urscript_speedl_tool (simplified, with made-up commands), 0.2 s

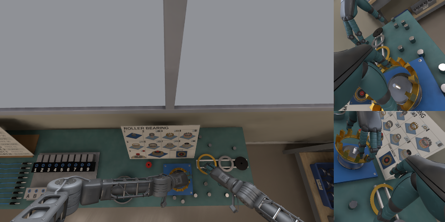R 251 890 -39, 0 100 0, -72 -1 70, 96, tips 15 -12 123, 21 106 124, 4 106 125, -13 107 122. L 72 926 -63, -1 100 1, -98 -1 -19, 96, tips 16 20 119, 21 -94 128, 4 -114 124, -13 -99 122. Base. Head 0 69. Camera 1030, 0 93 36, 100 0 0

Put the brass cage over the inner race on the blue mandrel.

right: speedl(in_tool([0.000, 0.000, 0.000, 0.00, 0.00, 0.00]), a=5)
right: rq_move(0)
right: set_thumb([0.000, 0.000, 0.000])
right: set_index([0.000, 0.000, 0.000])
right: set_middle([0.000, 0.000, 0.000])
right: set_ring([0.000, 0.000, 0.000])
left: speedl(in_tool([0.005, -0.004, 0.057, 0.00, 0.00, 0.00]), a=5)
left: rq_move(7)
left: set_thumb([0.000, 0.000, 0.000])
left: set_index([0.000, 0.000, 0.000])
left: set_middle([0.000, 0.000, 0.000])
left: set_ring([0.000, 0.000, 0.000])
set_base([0.000, 0.000, 0.00])
set_head([0.00, 0.00])
